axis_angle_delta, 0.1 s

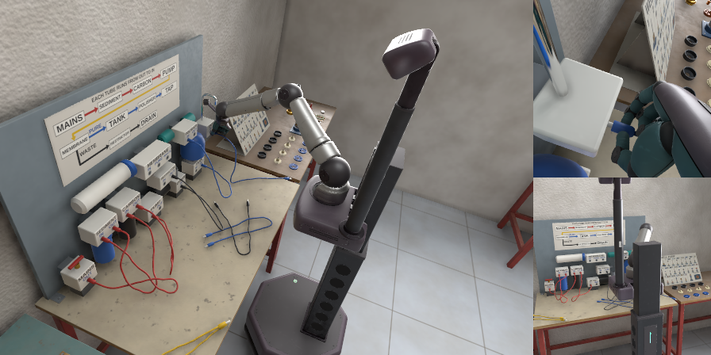R 704 -303 210, 37 15 -92, -5 -98 -18, 0, tips 17 38 105, 18 60 108, 6 45 62, -10 43 56, -22 42 51. Base. Camera 44 1063 1161, 19 -76 -62, -93 -35 14

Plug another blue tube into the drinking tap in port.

position: 1.2 0.5 0.3; rotation: -0.12 -0.70 0.70 0.4; thumb: 0.6 2.7 -2.3; index: 0.8 -3.3 -2.8; middle: 0.0 0.0 0.0; ring: 0.0 0.0 0.0; little: 0.0 0.0 0.0
base: 0.0 0.0 0.0
